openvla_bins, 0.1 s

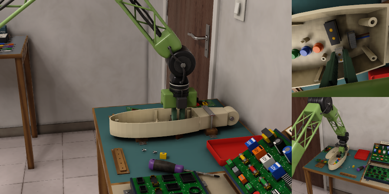R 108 108 1357, 0 93 37, 98 -7 18, 13. Base. Camera 1414, 0 -93 -36

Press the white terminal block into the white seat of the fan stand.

128 131 129 128 128 128 0 128 128 128
